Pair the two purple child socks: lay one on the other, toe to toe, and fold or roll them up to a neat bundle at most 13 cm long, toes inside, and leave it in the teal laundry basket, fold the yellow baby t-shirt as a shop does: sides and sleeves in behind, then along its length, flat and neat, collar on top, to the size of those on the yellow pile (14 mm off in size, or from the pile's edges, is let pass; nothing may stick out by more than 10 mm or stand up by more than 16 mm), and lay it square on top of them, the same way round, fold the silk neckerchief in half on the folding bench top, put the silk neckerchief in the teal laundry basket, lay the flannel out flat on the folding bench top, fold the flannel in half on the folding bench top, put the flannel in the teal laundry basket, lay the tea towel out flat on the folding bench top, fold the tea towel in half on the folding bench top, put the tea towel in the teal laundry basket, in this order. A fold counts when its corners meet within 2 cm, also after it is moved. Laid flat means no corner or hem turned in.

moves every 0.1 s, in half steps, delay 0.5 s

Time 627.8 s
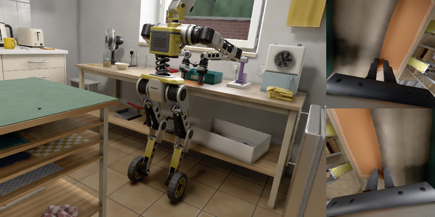C516 R580582730490598484553519583026e626517680 L548582750490598484453481414026e484515774

R511492517510500494503 L512494514510500494503
R510492515510500494500 L510492515510500494500
R508490512510500494503 L508488512509500495500
R504486507508500494500 L505486509508500494500
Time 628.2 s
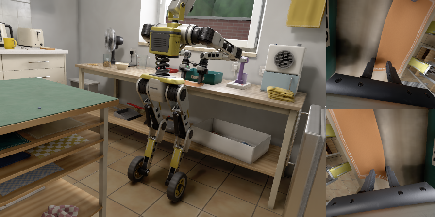C516 R581581731492599487553516583037e626516680 L548581752492599487453484413037e483514774

R504482505505500496500 L504482505506500495504
R501480504506500498500 L503480503505500496500
R503478503 L501478502504500499500
R501480502503500497500 L500480503504500499500
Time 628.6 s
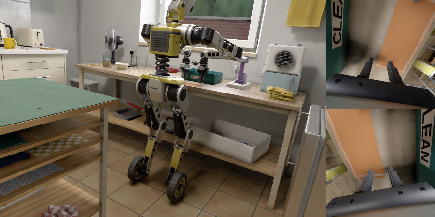C516 R583580734496600494554507584043e627515679 L550580755496600494452493412040e483513775

R500486500502500499503 L500486503
R500494500 L500494500
hold
hold
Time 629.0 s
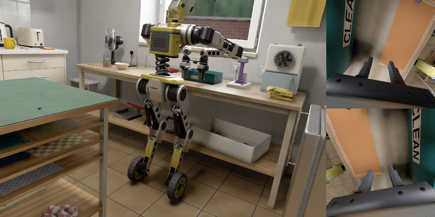C516 R583576735499600499554502584043e628513679 L551576756499600498452498412044e483511775

hold
hold
hold
hold
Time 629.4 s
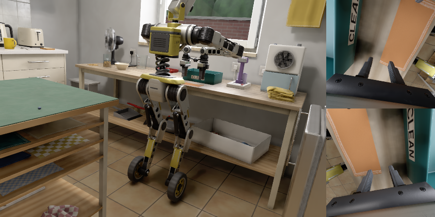C516 R584573735500600500554500584046e628512679 L551573756500600500452500412044e482510776

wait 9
R497508497500500500497 L496508498498502501500
R495516491498500501500 L492516494496504501497
R492524488494500502500 L489524491496506501500
R494526490494500502500 L489526491497508503500
R495526491497500503500 L491524492497508503500
R496522493497500503500 L495522494496506501500e497504500
R499518496498500501497 L497520497
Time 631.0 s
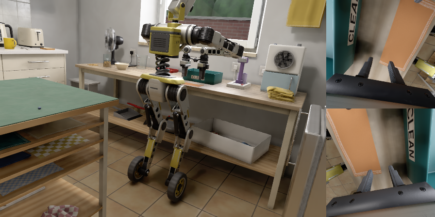C516 R583575735499600500554501584043e628513679 L551575755499600499451499413044e482511776

R499516498 L500516500
R500514500 L500512500
R500512500 L500510500
R500508500 L500508500
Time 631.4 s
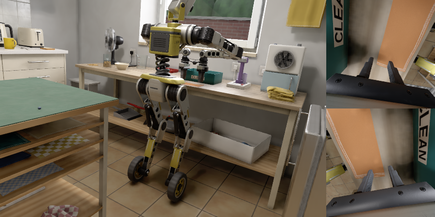C516 R582580732497600496554505584043e627516678 L549580754498600496446496416041e481513775

R500506500 L500506500
L500504500
hold
hold
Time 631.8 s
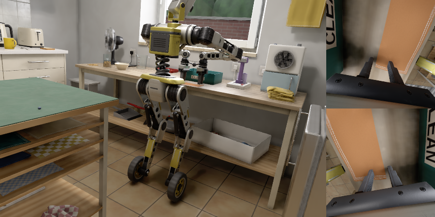C516 R582583732497600496554505584040e627517678 L548583753498600495446495416041e482514775

R500502500502500499500 L500502500502500499500
R500502500503500497496e503494500 L500502500504500499495
R499502498503500497500 L499502498504500499500
R497502497502500499496 L497502497502500499496
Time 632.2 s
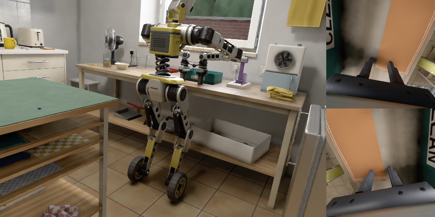C516 R582584732497600496554505584040e627518678 L548584753498600496446495416041e482514775

R499502496 L497502497
R499502496500500500494 L496502495500500500494
R496502495 L496502495
R496504495500500500496 L496502495500500500496
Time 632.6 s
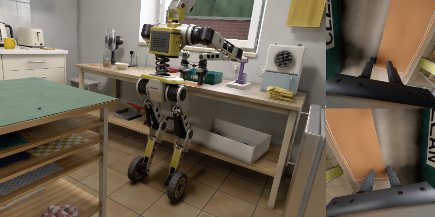C516 R581584732499600498554503584032e627517678 L548584753498600498446497416032e482514775

R498504494 L496502495
R498504494498500501495 L496504495500500500494
R496504493 L498504494
R498504494500500500493 L496504495498500501494
